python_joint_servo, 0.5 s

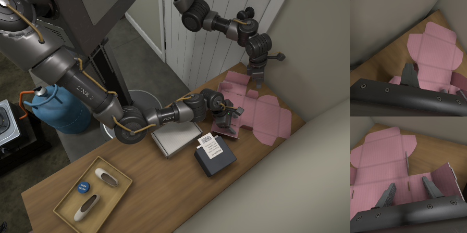R joints 38 8 -59 71 -10 -57 61, 656 -39 17, 65 10 -76, 16 -99 0, 70. L joints 38 3 -11 65 -37 -72 56, 699 174 61, 43 -9 -90, 12 -98 16, 0. Torso joints 823. Base. Camera 529 -434 767, -15 39 -91, 91 41 2
right.servo_j([0.665, 0.142, -1.026, 1.235, -0.171, -0.996, 1.064])
right.gripper.move(0.070)
left.servo_j([0.656, 0.060, -0.191, 1.128, -0.637, -1.253, 0.970])
left.gripper.move(0.000)
torso.move(0.823)
base.move(0.000, 0.000, 0.000)

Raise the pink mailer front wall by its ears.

right.servo_j([0.663, 0.144, -1.060, 1.212, -0.132, -0.962, 1.061])
left.servo_j([0.434, 0.169, -0.455, 1.701, -0.581, -1.470, 1.161])
